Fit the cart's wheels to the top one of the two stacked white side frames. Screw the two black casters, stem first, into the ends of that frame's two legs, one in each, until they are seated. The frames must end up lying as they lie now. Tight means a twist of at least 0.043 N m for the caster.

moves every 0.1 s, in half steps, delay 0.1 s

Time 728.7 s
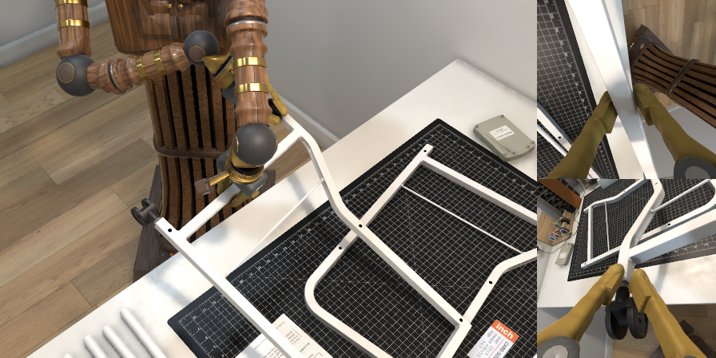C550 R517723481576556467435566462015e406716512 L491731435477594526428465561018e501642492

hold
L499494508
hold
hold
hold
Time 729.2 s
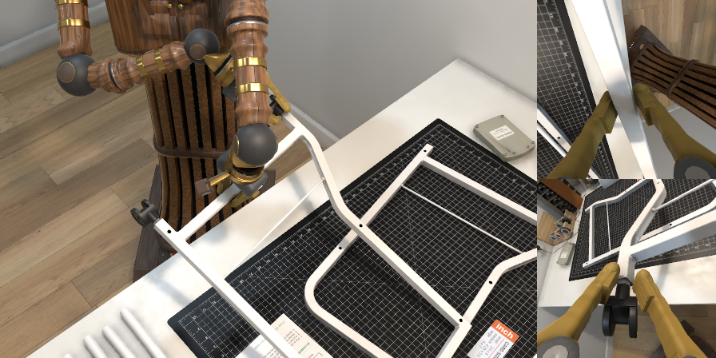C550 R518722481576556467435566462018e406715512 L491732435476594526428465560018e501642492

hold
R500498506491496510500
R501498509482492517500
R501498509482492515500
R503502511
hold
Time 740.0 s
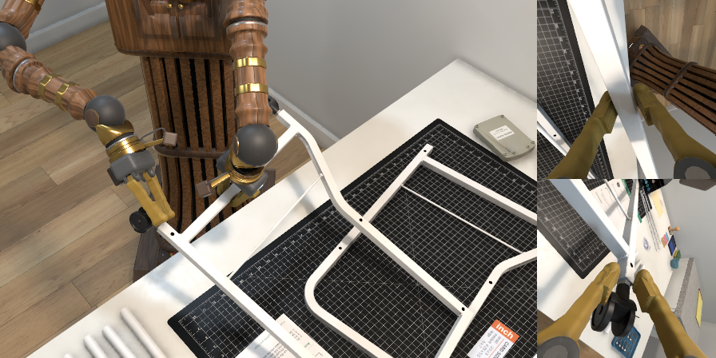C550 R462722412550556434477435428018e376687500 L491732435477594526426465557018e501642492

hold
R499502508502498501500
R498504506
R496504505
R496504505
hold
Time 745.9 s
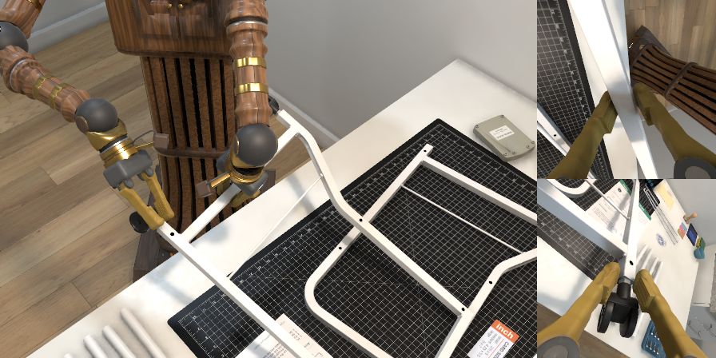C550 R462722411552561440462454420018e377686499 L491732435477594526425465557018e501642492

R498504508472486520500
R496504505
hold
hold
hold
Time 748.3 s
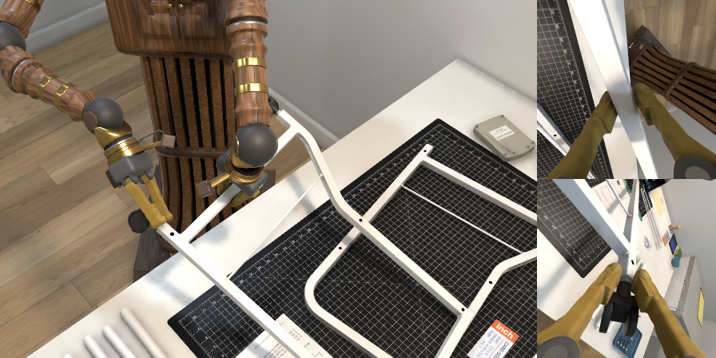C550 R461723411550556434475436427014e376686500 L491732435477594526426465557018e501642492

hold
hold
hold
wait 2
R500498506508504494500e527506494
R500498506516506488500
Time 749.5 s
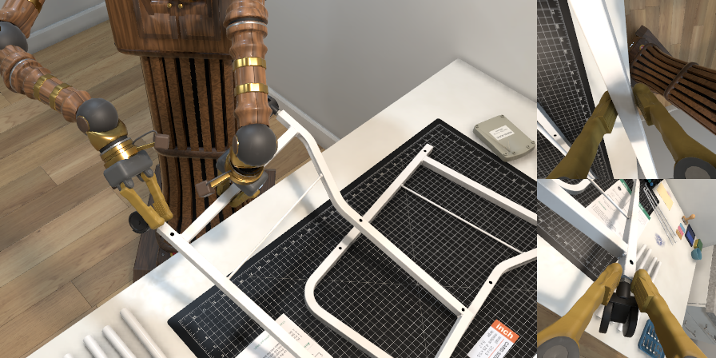C550 R462722411552561440462453420013e377686499 L491732435477594526425465557018e501642492

R500498506506504496500
R498498506511506493500
hold
R498498506505502497500
hold
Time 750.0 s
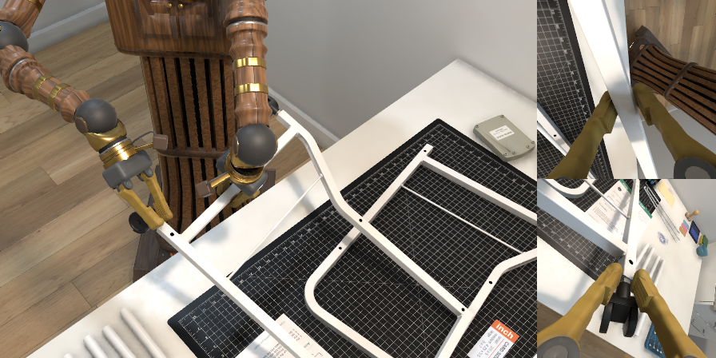C550 R461722411553562442459458419013e378685499 L491732435477594526425466557018e501642492

hold
hold
R498498506506504496500
R498498506511506493500
R498498506509506492500
hold
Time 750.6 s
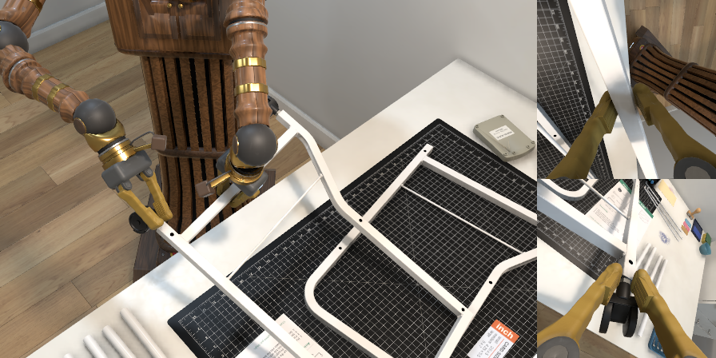C550 R461722411553562443457462418013e378685499 L490732435476594526425465557018e501642492

hold
hold
hold
R498500506500500500510
R498500506500500500505
hold
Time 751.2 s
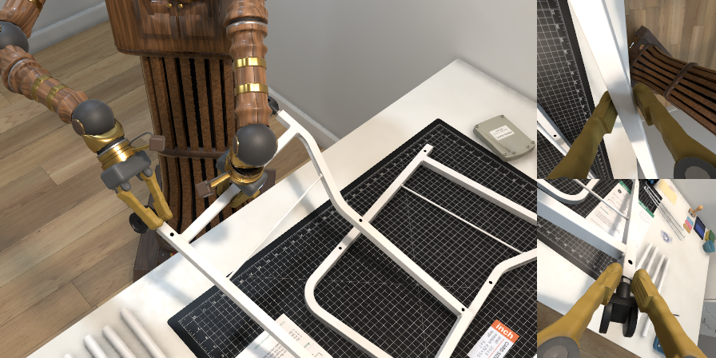C550 R461722411554562444455465418017e378685499 L491732435477594526425466557018e501642492

hold
R503496509499498504500
R503494509496498505500
R505496512477490518500
R504500514450476536500
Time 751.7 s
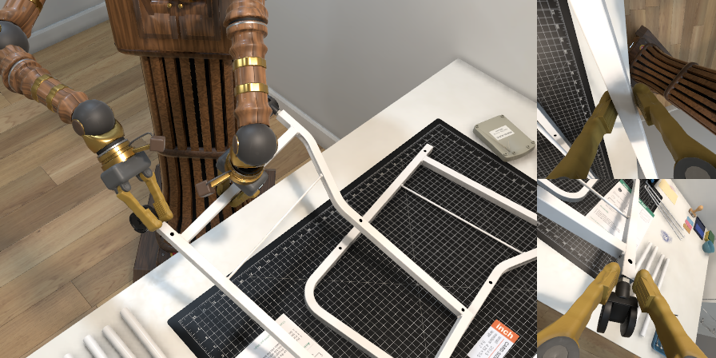C550 R461722411553563443456463418018e378685499 L491732435477594526426465557018e501642492

R503502516444472543500
R502502513461480529500
hold
R501500509
hold
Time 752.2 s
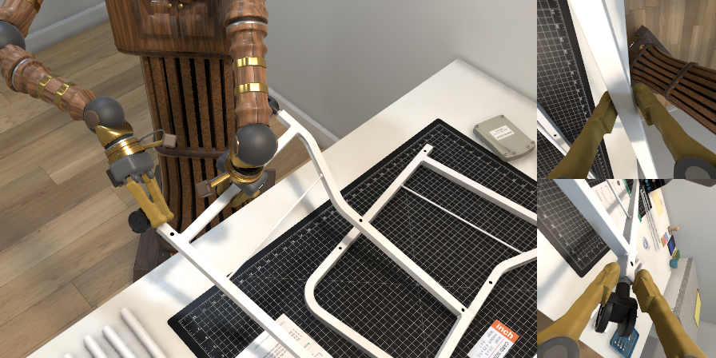C550 R462722411549556433478434429018e376686499 L491732435477594526426465557018e501642492

hold
R501500509
R499502508
hold
hold
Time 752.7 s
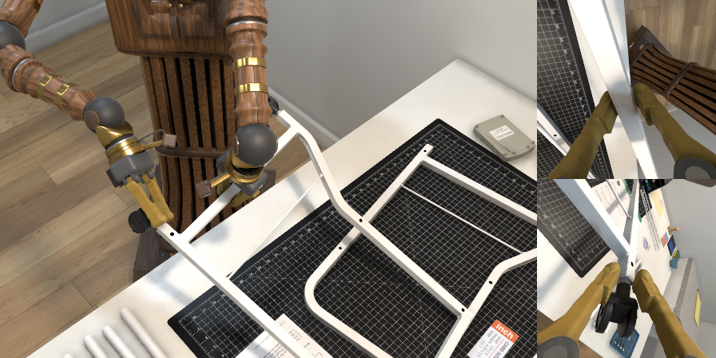C550 R462722411549556433478434428018e376686500 L491732435477594526426465557018e501642492

hold
hold
hold
hold
R499498508502500501489
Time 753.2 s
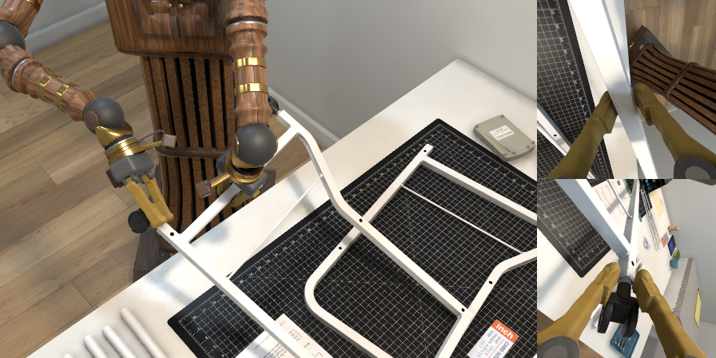C550 R462723411549556433478434428018e376686500 L491732435477594526426465557018e501642492

Re523504495
hold
hold
hold
hold
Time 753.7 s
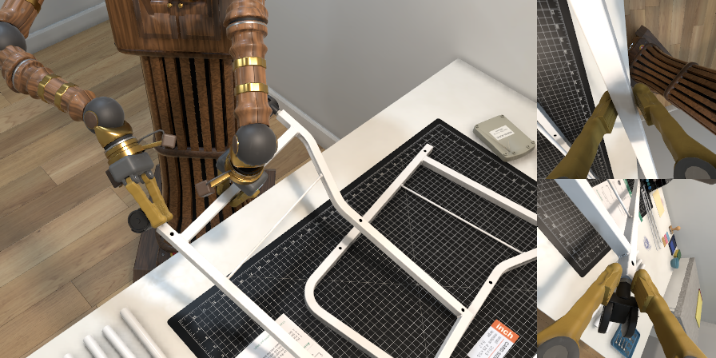C550 R462722411549556434478434428013e376686500 L491732435477594526426465557018e501642492

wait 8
R499498508500498500510
R499498508500498500504
hold
hold
hold
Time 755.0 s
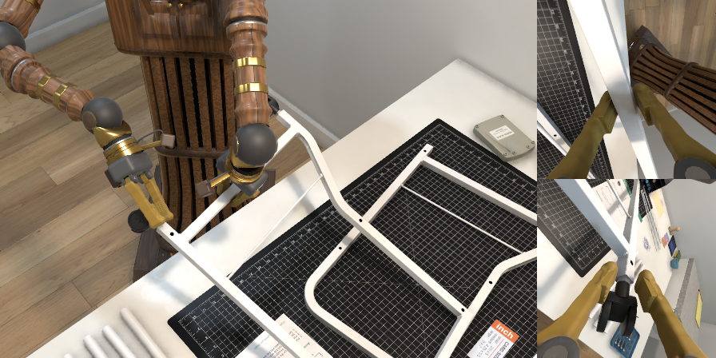C550 R461722411550556434478434428024e376686500 L491732435477594526426465557018e501642492

hold
hold
hold
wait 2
R502498507500500500489
hold
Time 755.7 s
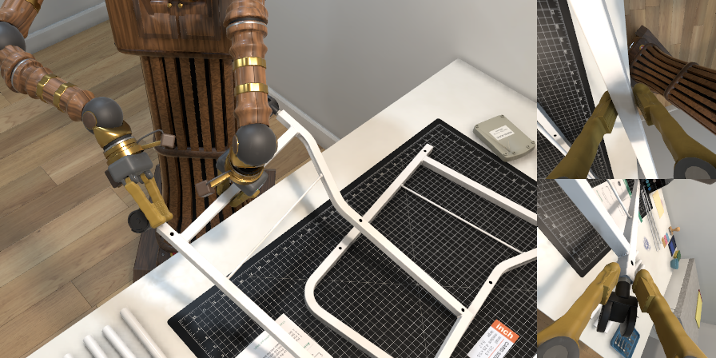C550 R461722411550556434478434428018e376686500 L491732435477594526426465557018e501642492

R502498507
hold
hold
hold
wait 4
R502496507505502497500
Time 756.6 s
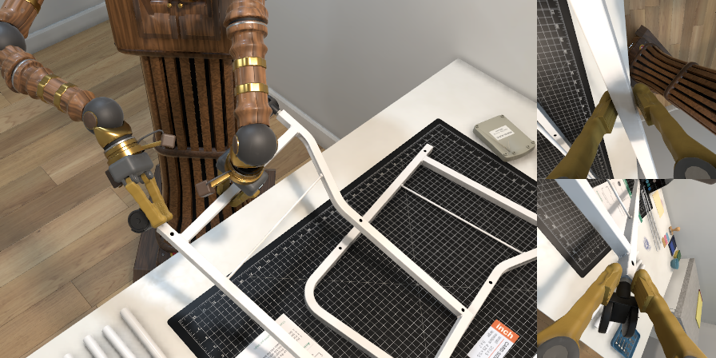C550 R462722411550556434478434428014e376686500 L491731435477594526426465557018e501642492

R502496507511504493500
hold
R502496507
R502496507501502498500
hold
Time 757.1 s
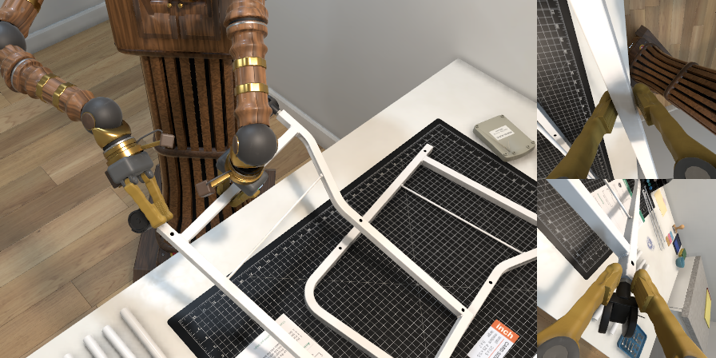C550 R462722411550558436474439425013e377686499 L491731435477594526426465557018e501642492

R502496507500500500500
hold
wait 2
R502496507506502496500
R500496506511504493500
R500496506509504492500
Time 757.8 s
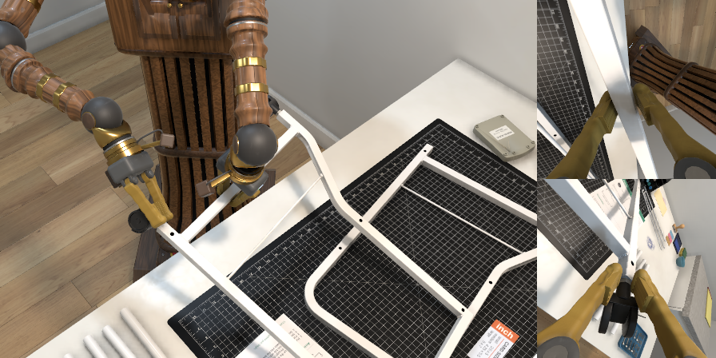C550 R462722411550558436473440425013e377686499 L491731435477594526426465557018e501642492

hold
hold
hold
hold
R500496506506504496500
R501496504511506493500
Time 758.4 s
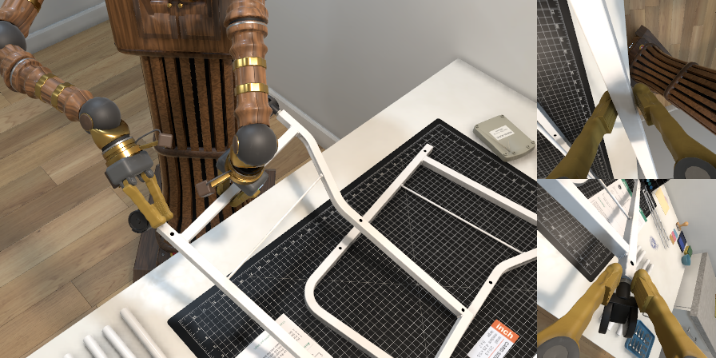C550 R462722411551559437470444423013e377685499 L491732435477594526426465557018e501642492

R501496504511506493500
hold
R500496506
hold
hold
R498496506506502496500
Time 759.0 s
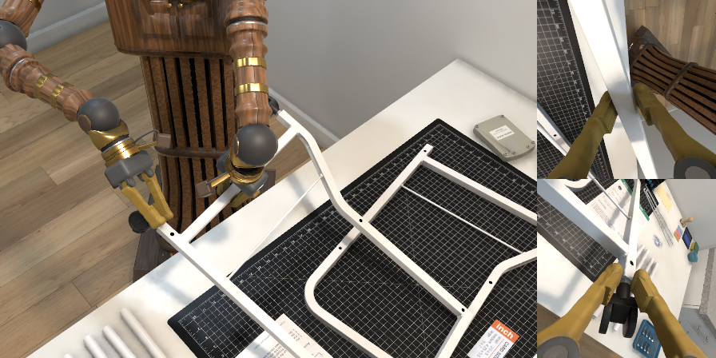C550 R462722411552560439465450421013e377685499 L491732435477594526425465557018e501642492

R499496504511506493500
R499496504509506492500
hold
hold
hold
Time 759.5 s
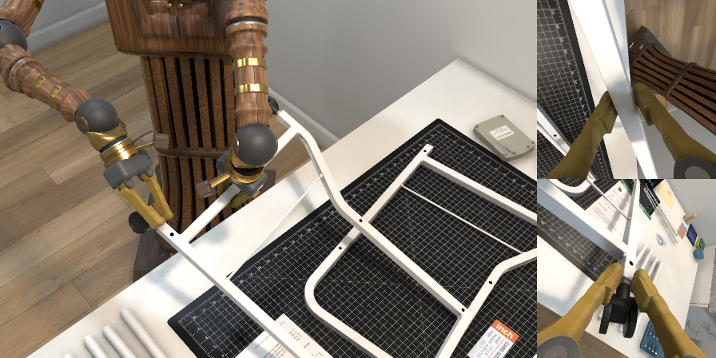C550 R462722411553561441461455419012e378685499 L491732435477594526425465557018e501642492

hold
R501498509500500500500
hold
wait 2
R501498509
hold
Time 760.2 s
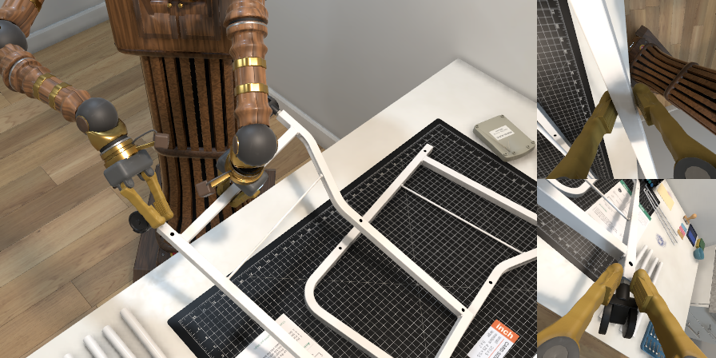C550 R462722411553561441461455419011e378685499 L491732435477594526425465557018e501642492

hold
hold
hold
R499498508500500500510
R499498508500500500508
hold
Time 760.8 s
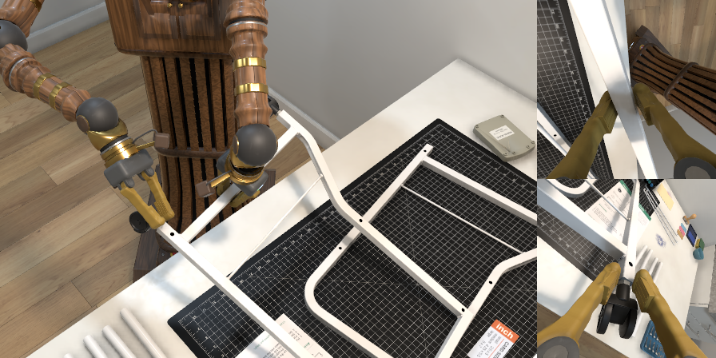C550 R462722411553561441461455419021e378685499 L491732435477594526425465557018e501642492

hold
hold
R499496508499500502500
R499490508
R503484509503502499500
R504478514508502496504
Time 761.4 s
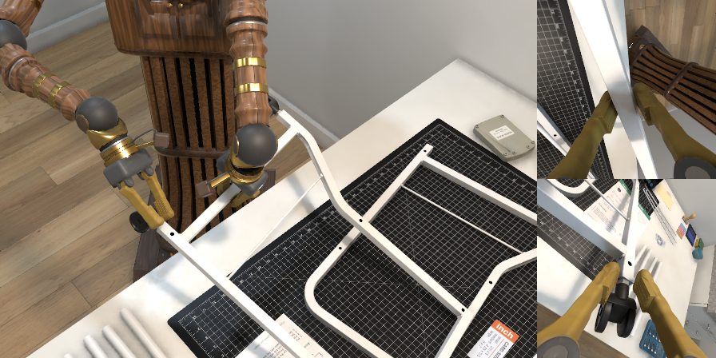C550 R462721411552561441461455420019e377684499 L491732435477594526425465557018e501642492

R503472518508504494500
R496464526508504494509
R487458540511506493500
R471456562514506490504
R456462591514506490500
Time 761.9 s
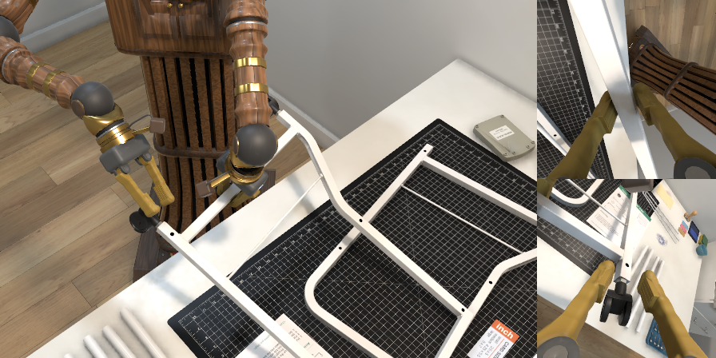C550 R461714415553562443456463418033e375681499 L491732435477594526425465557018e501642492

R443472610513506492500e423508538
R438478619511506493500e420512546
R437482623511504491506e420510552
R436482626513504492500e418502558
R433482628513504492503e423500563
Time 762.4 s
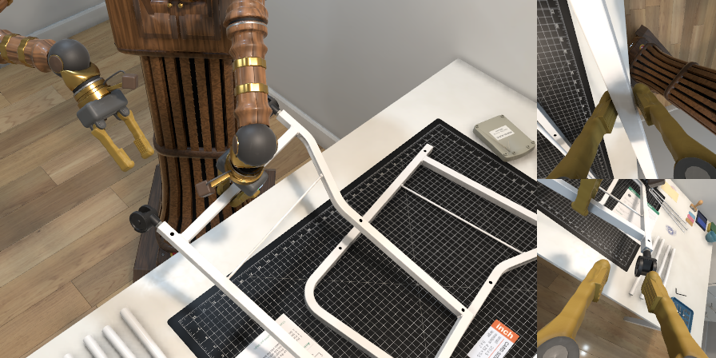C550 R448708439555563446450473418040e355681509 L491732435477594526425466557018e501642492

R437482625513504494500
R437484625513504494503
R434484626513504492500
R434482626513504492503
R438482621511504491500
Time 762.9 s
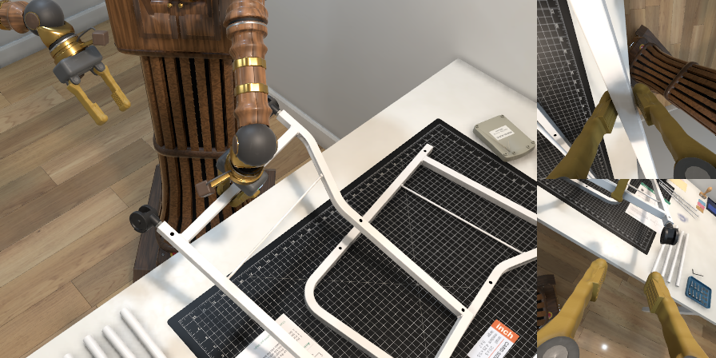C550 R433704466557564449445484418049e336679527 L491732435477594526426465557018e501642492

R448486603510504495500
R460488579508502496500
R475492553505500497500
hold
R501498521
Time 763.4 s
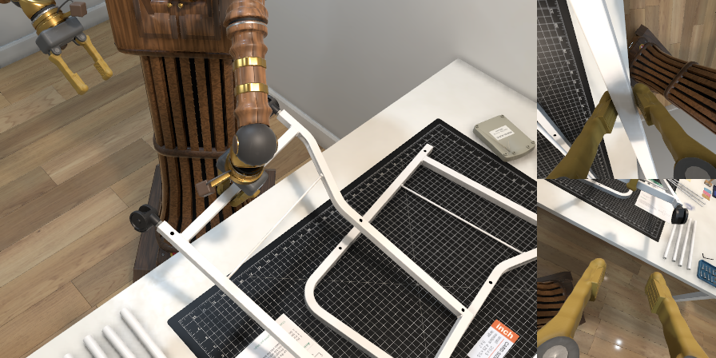C550 R422701482558565450441491420049e324672547 L491732435477594526426465557018e501642492

hold
R510498520500496500500
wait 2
Re509516480 L499492508
R509502518
R508510520e509528480 Le515552486
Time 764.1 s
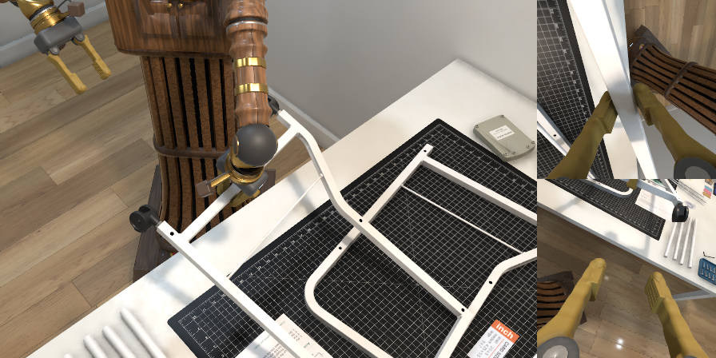C550 R422701482558565451441491420049e324672548 L491732435477594526426465557018e501642492

R509518518e508532482 Le514556488
R509526518e509540480 Le514560490
R509532518e509544480 Le514562490
R509538518e509550480 Le514564490
R509542518e508554482 Le514566490
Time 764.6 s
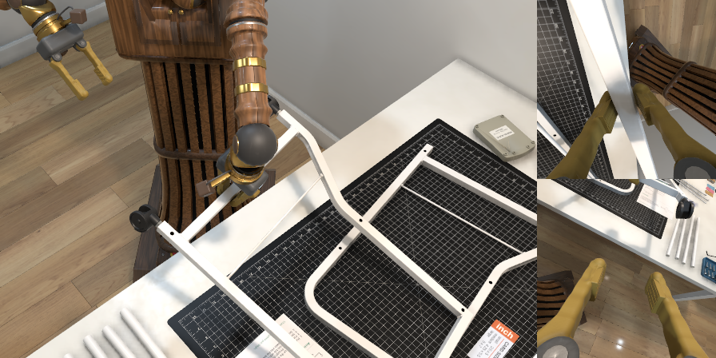C550 R422706483558565451442491419049e324677548 L491732435477594526426465557018e501644493

R509546518e508556482 Le514568490
R509548518e508558482 Le514570490
R507548517e508560482 Le514570490
R507546517e508558482 Le514572488
R508544515e508556482 Le515570486
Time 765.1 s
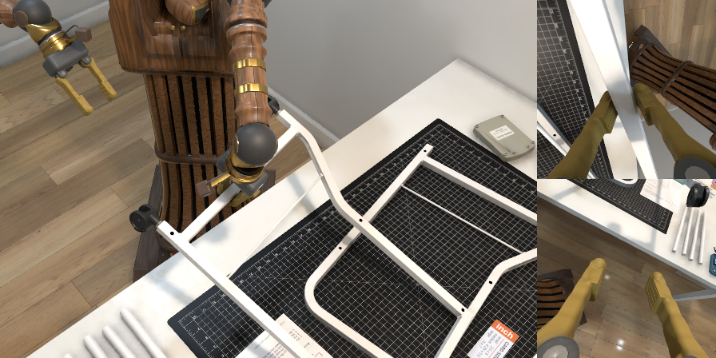C550 R422717483558565451442491419049e324688548 L491732435477594527426465557018e500649495

R508540515e508552482 Le515570486
R508536515e508546482 Le516566484
R508530515e508540482 L500496506e516564482
R508522515e508532482 Le517560480
R508516515e508526482
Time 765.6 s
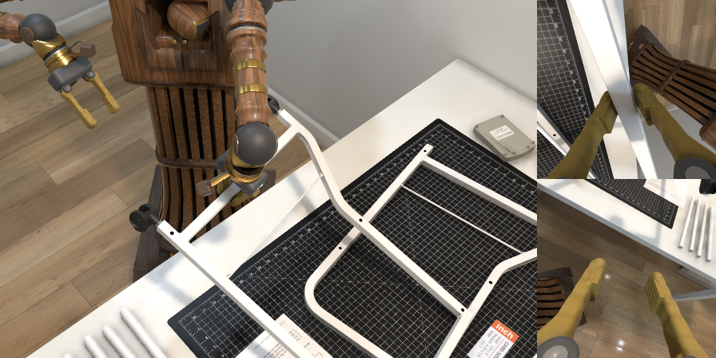C550 R422727483558565451442491419049e324697548 L491731435477593527426465557018e500654497

hold
L499496508
hold
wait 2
L504496514
L507496525499506502500
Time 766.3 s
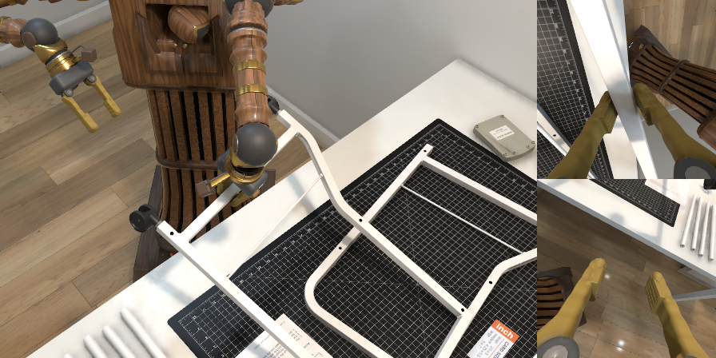C550 R422729483558565451442491419049e324700548 L491732435477594526426465557018e501655497

L516494543499510502500
L521494557500514500500
L531494573500516500500
L537494581500518500500e512474514
L542494585500520500500e525468514
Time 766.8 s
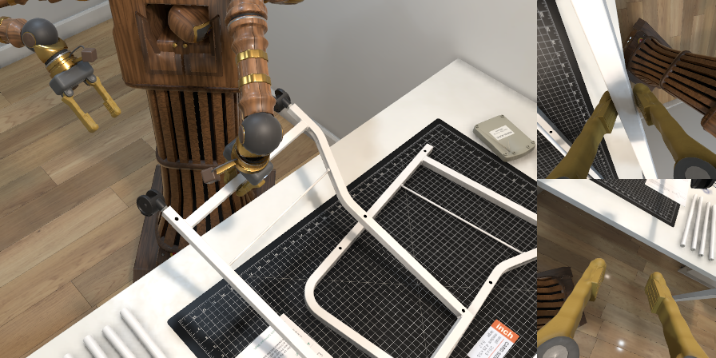C550 R422729483558565451442491419049e324700548 L494732444478594528430465562018e499648502

L546492586500520500500e527472513
L548492585500520500500e524476512
L551494584500520500500e520482511
L551494582501520498500e520484509
L556494579503522499500e523488507
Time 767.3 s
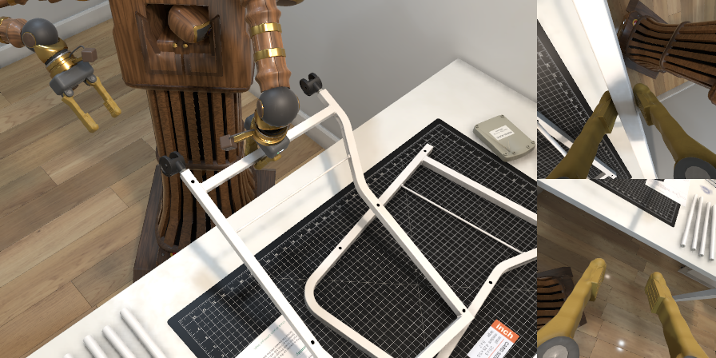C550 R422729483558565451442491419049e324700548 L504732462482594530441466573018e503635511

L557494577503522499500
L562494575502522501500
L565494572502520501500
L568494568503522499500
L569494565501522498500
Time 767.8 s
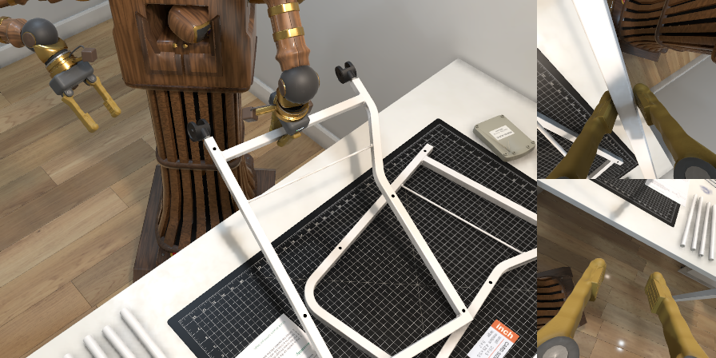C550 R422729483558565451442491419049e324700548 L517732478488594532454466582018e508628518

L573494561501522498500e523502493
L576494558501522498500e524504491
L579496555501522498500e527506488
L583496550501522498500
L584496546501524498500
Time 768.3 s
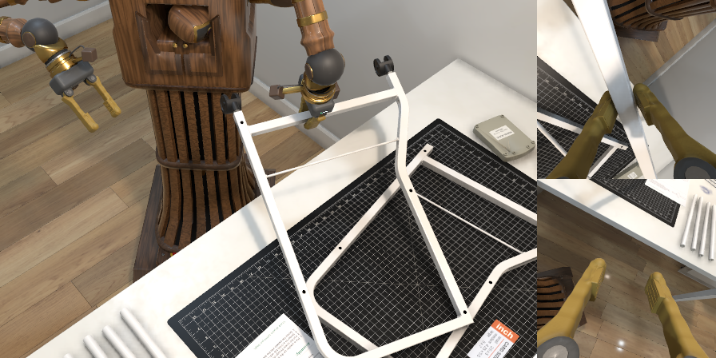C550 R422729483558565451442491419049e324700548 L533732491494594534468466589018e514623523

L587494543503524499500
L588494539501524498500
L590494533501524498500
L590496527500526500500
L592496521500526500500
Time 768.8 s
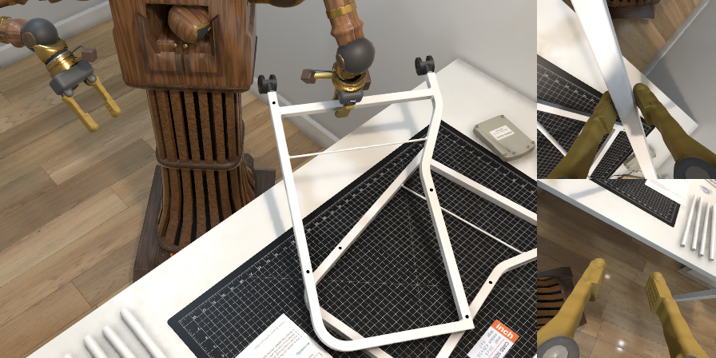C550 R422729483558565451442491419049e324700548 L552732499500594535485466593018e524622525

L591494517501526498500
L593494511501526498500
L592494507501528498500
L594496501501528498500
L594496497501528498500e555530478
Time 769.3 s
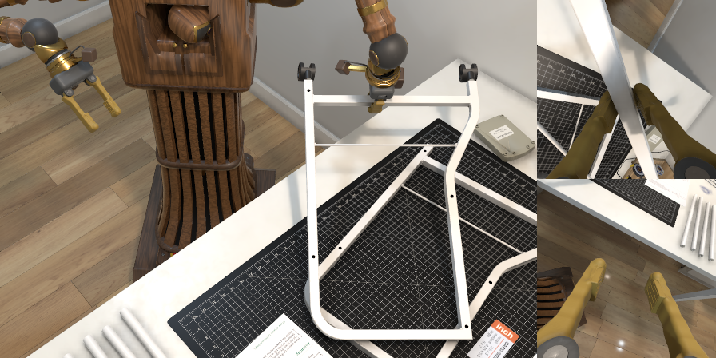C550 R422729483558565451442491419049e324700548 L572732502506594534503466594018e535623526

L593494492501526498500
L593494486501526498500
L592494481499526497500
L590494476499528497500
L588496474498526499500
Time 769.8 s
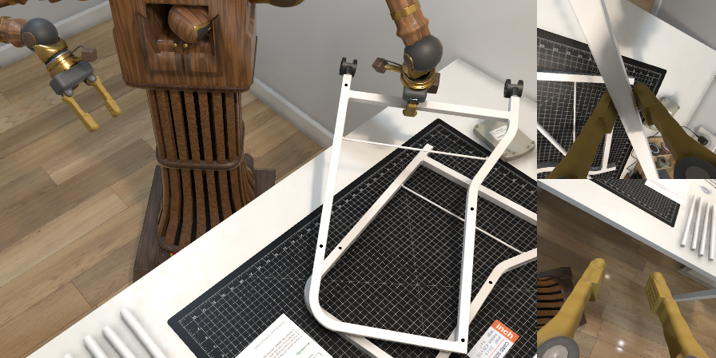C550 R422729483558565451442491419049e324700548 L592732500513594532522465591018e547627526

L587500471498526499500
L583508470496524499500
L579516471494524500500
L571530477493520502500
L564540483491518503500
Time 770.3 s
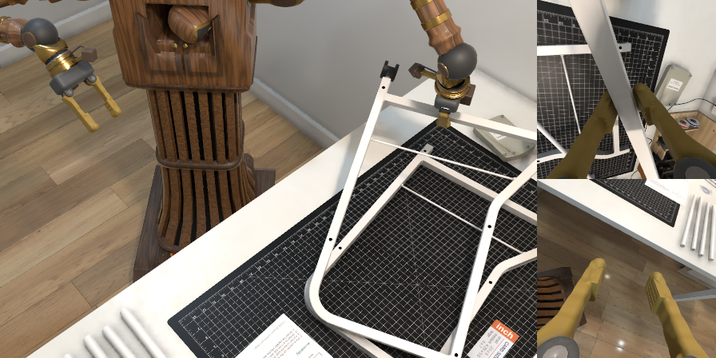C550 R422729483558565451442491419049e324700548 L611734493518594528539467586018e559635524

L554544488489514503500
L544542493489512503500
L533530496491508501500
L521520499493506502500
L513506500
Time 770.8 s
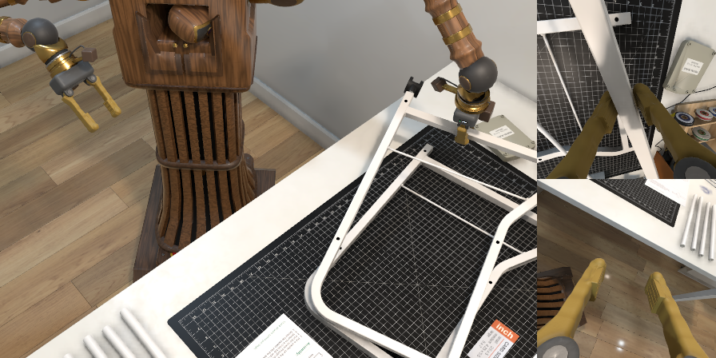C550 R422729483558565451442491419049e324700548 L622744489517597519548475584018e570644525

hold
hold
hold
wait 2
L497490503
L497488501
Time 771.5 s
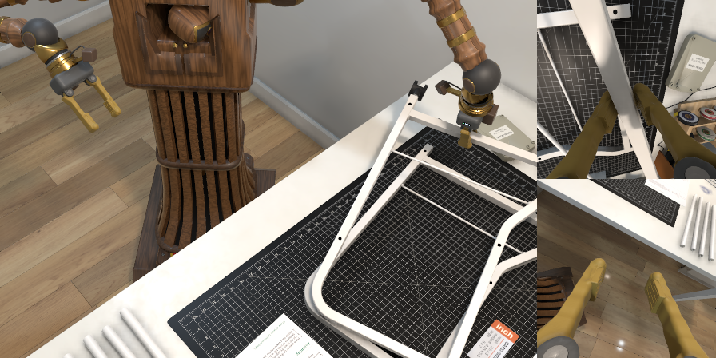C550 R422729483558565451442491419049e324700548 L624746489517597517549477584018e572645525

hold
L497490501500502500500
hold
hold
L503506503497502501500
L510522503495504503500
